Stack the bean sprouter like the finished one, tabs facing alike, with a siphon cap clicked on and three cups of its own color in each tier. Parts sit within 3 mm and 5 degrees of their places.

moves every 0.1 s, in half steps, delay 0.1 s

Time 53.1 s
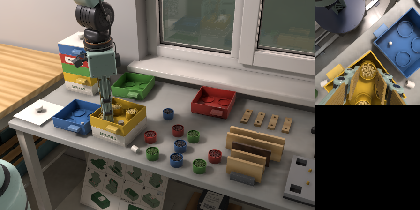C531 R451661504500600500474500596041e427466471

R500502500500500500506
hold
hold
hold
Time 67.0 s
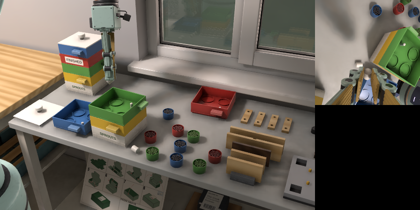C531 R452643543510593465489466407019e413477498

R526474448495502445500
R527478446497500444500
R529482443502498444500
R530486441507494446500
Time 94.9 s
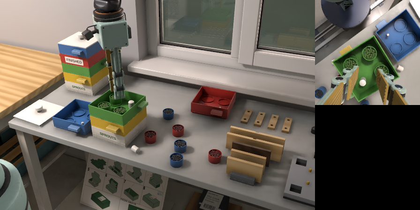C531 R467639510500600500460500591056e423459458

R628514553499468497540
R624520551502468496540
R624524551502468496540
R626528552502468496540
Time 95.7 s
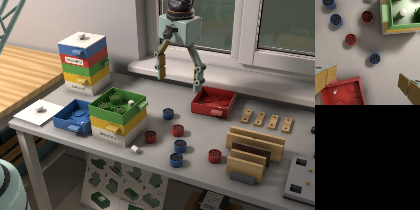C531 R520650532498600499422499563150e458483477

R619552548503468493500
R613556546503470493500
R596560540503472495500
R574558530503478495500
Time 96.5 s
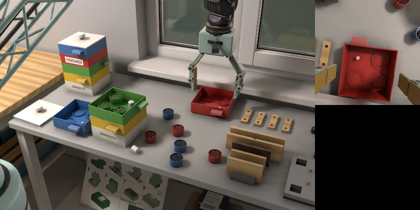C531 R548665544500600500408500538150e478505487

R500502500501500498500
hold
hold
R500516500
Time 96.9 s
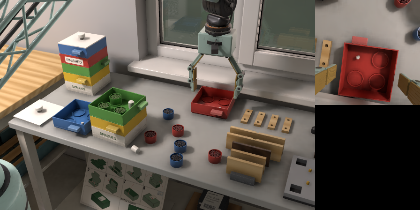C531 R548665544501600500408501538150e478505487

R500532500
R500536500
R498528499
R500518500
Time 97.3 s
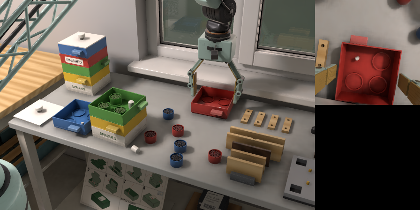C531 R548672543501600500408500538150e480508488

R500512500
R500504500
hold
hold
R500500500500500500485
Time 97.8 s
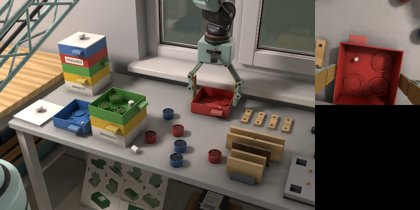C531 R548673544501600500408501538150e480509489

hold
hold
hold
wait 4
R500480500
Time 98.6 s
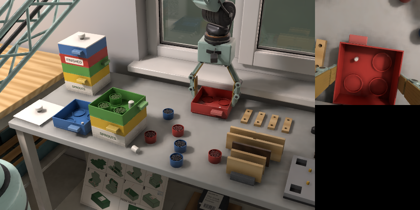C531 R548673544501600500408501538139e480509489

R495458497500504500500
R471434487500522500500
R443424476500544500500
R421418466499554502500
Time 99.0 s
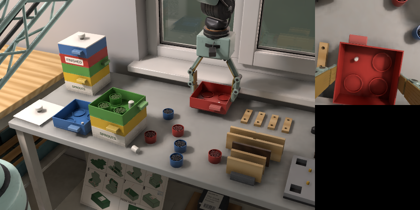C531 R544664542501600501413501549139e473498484

R411422459498556504500
R405432454497558505500
R401438452497560505500
R400446449496558505500
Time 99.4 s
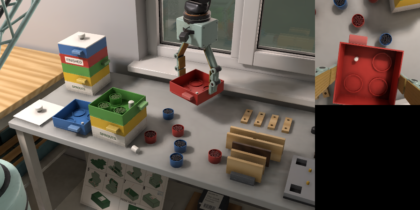C531 R525648533503600502442500581139e456480474

R396452448496558505500
R395458447497558505500
R393466446497558505500
R392472443497558505500
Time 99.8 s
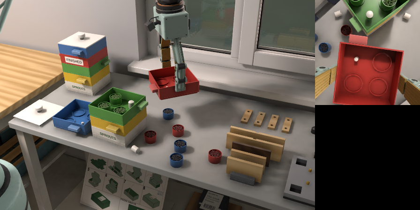C531 R503638522503600501482500598139e439467464

R390478442497558505500
R389486444497558505500
R391496445497558505500
R405510452497550505500
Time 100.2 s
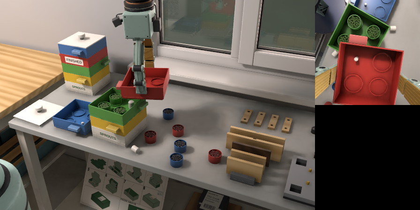C531 R480634510503600500526499597139e424458454

R427520462499540506500
R461518480499524506500
R486506491497508505500
hold
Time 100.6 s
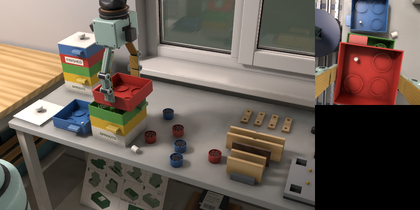C531 R467637503502600500549499587139e420456452

hold
R485504509
R470506517500500500500
R470508517
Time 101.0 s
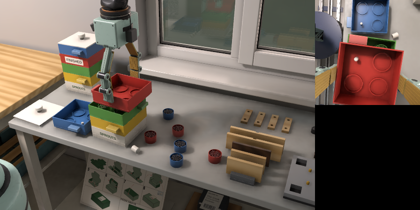C531 R465638504500600499549501587139e420457454

R482508511
R490508507
R497508503
R499508502
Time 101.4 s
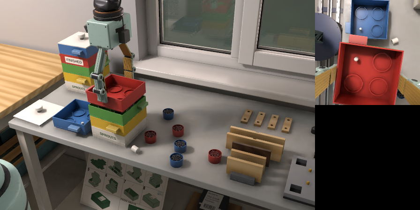C531 R461640507500600499549501587139e419458456

R500508500
R498508499
R500508500
R500506500
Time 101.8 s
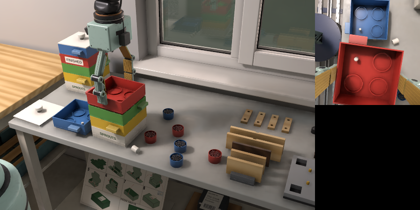C531 R461642507500600499549501587139e421458458

R500504500
hold
hold
R500502500499500502510
hold
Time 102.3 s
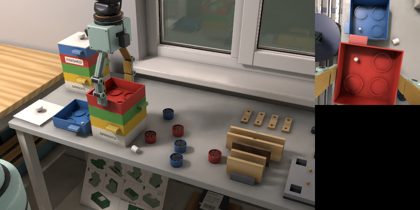C531 R461642507500600499549501587139e421458458

hold
hold
hold
hold
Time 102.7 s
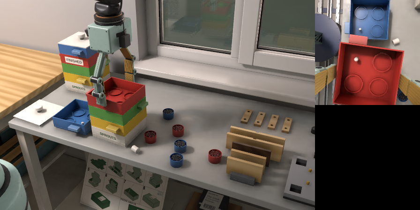C531 R461643507499600499549501587150e421459458

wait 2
R500472500
R499444506500504500472
R489438539496522498500
R480458577493540497460
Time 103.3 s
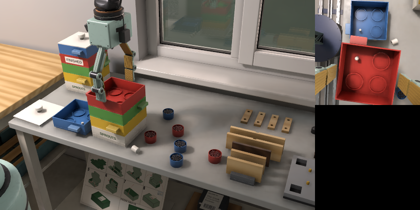C531 R461635508500600499552501586148e416456454

R472480599491548496460
R471492601489548495460
R473516600486550496460
R474536594485550495465
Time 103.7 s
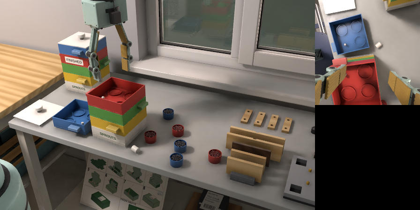C531 R455631528502600491578504562094e414461469

R478556580482550492460
R483574560480550491466
R488586545479550488473
R492594527478546485500
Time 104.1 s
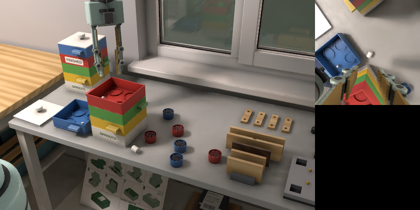C531 R451643543502597474596506528036e418477496

R493598515478542485500
R497596505483530490500
R499590502487512499500
R500564500493502501500
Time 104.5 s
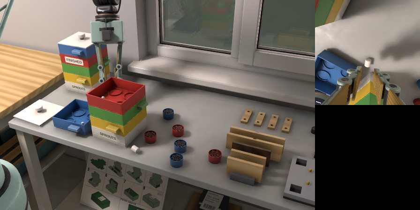C531 R450663546501591458600500501031e423496517

R500530500
hold
hold
R501502498
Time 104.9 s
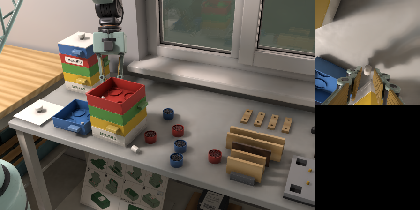C531 R450669546500590456600500501031e424498519

R502512496
R501524494
R502530492502500501500
R501524494
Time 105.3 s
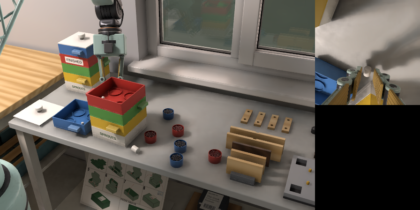C531 R450673545500590456600500501031e425500521

R500514496
R499510497
hold
hold
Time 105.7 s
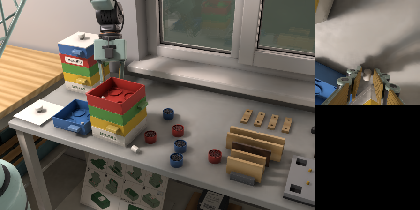C531 R450676544500590457600501501031e426501521

hold
R500500500501500498469
R500500500
hold
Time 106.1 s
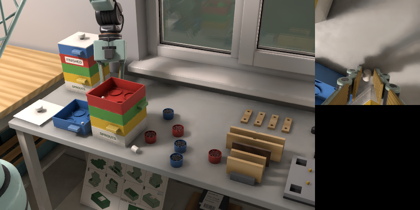C531 R450676544501590457600500501025e426501521

hold
hold
hold
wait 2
R500480500
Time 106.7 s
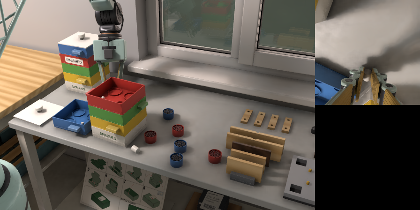C531 R450676544501590457600500501019e426501521

R500456500
R500418500507500499500
R500394500512498497500
R499384497512488503500
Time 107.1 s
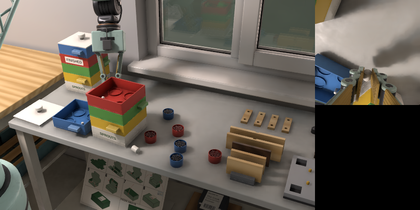C531 R450660544502593462600498501019e421489510

R501396498508478512500
R502416496502464525500
R499434493499454535500
R501446487499450539500
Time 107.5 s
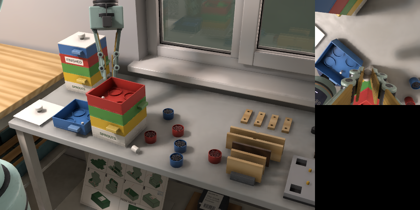C531 R450641544497594467596512527019e419477496

R502448481500450542500
R503450475502450543500
R504456467503452546500
R505466456506454549500
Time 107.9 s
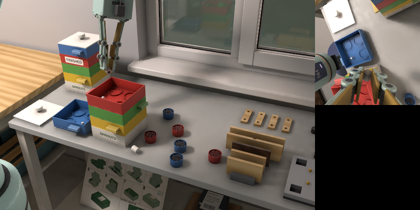C531 R451630538481592466572536559019e424474489

R506478450510456551500
R507488446511456553500
R506500443512460554500
R507508442513462557500
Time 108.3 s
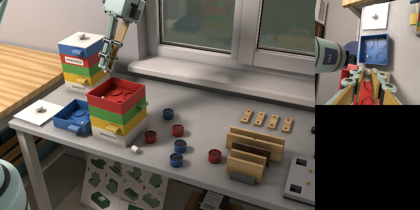C531 R452627527460585465532549581019e435476485

R506514443519464559500
R507520446524468562500
R507524446529472562500
R506528448535478562500
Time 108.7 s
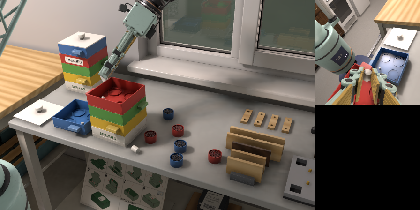C531 R453630515434568467491537592019e454486486

R506528450539482562500
R505524456538488555500
R504518467531492543500
R502510481519496522500
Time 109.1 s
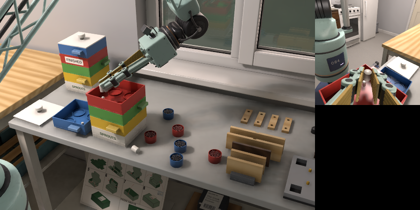C531 R454635506414545476474502596019e475500484

hold
R498500499
hold
R500502500
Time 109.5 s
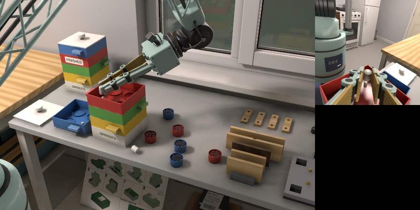C531 R454636505413543476473499596019e476501484

R500510500497500501500
R499516502
R501518503
R500516500
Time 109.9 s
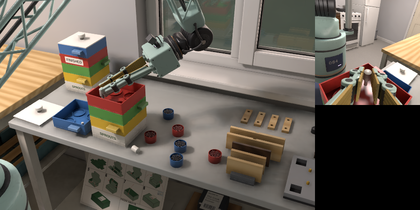C531 R454639505413542475473500596019e478504486

R500518500
R500520500
R502522501
R500522500
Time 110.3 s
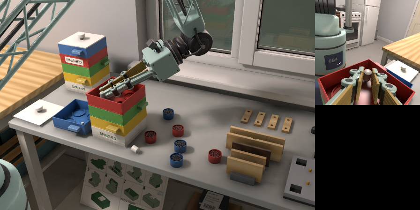C531 R454643505413542475473500596019e479507487

R500520500
R500518500
hold
R500512500
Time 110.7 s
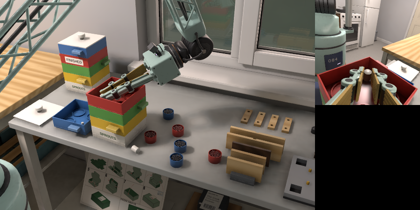C531 R454644505412540475473500596019e481509488

R500500500
R500492500
R500490500
hold
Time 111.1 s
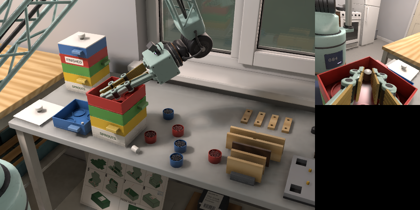C531 R454643505413543475473500596019e479506487

hold
hold
R500500500
R498502499
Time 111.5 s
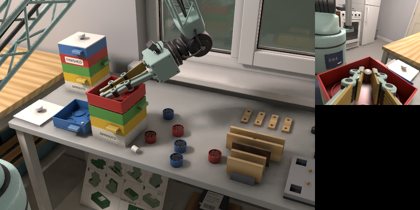C531 R454643505413543475473500596019e479507487

R498504499
R500506500500498500510
R500504500500498500507
hold
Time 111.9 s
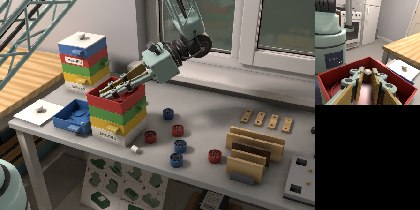C531 R454644505413542475472500596021e480508488

hold
hold
hold
R515476505
R532452508500500496500
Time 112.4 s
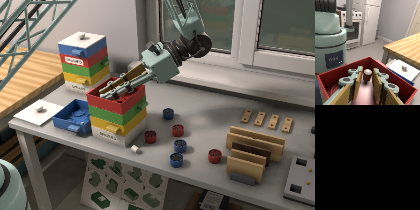C531 R454643505413542475472500596026e479507487

R538448504505502480500
R538458498510504465524
R547464493512504455500
R558472494511506452500
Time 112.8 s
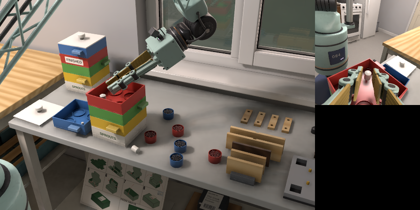C531 R463633505422558478474501597031e469490476

R567478494510508450500
R574484492511508448500
R580490493511508448500
R587500492509508447500
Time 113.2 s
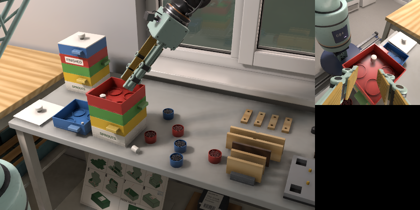C531 R478629504446583488480501598050e455474463

R595516489509510447500
R600530489509512447500
R600560489508510449500
R587588492507508451500
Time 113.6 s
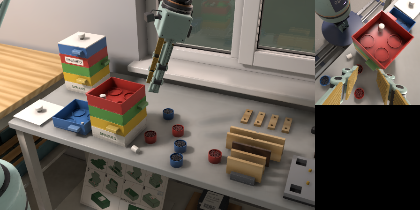C531 R498634502478597498489500599050e449468456

R563612496506506459500
R535620496504502469500
R514616498499500484500
R501596498495500497500
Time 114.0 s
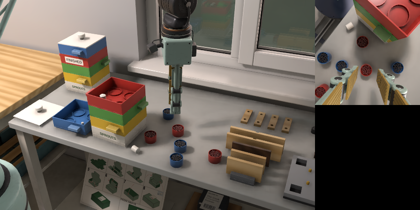C531 R510657500500600501492499600050e458476463

R498558499
hold
hold
R500502500
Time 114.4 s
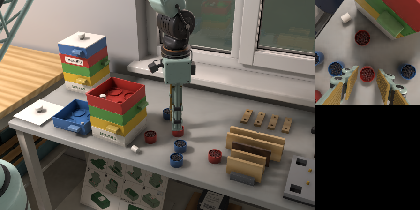C531 R510667501500600499492501600050e462480467

hold
hold
R500512500
R500524500502498501500
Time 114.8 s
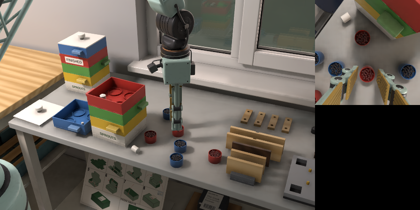C531 R510667501500600499492501600050e462481467

R500528500
R501522498
R500514500
R500510500
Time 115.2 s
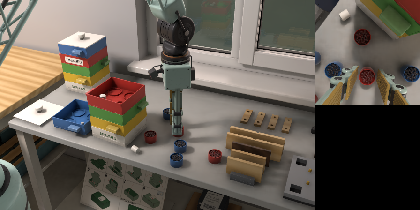C531 R510673500500600500491500600050e466484469

hold
hold
hold
R500500500500500500487
hold
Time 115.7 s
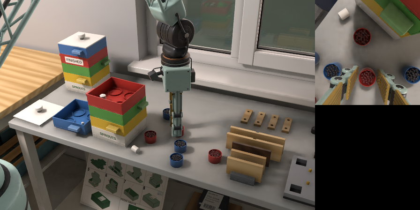C531 R510673500500600500491500600050e466484469

hold
hold
hold
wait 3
R500480500
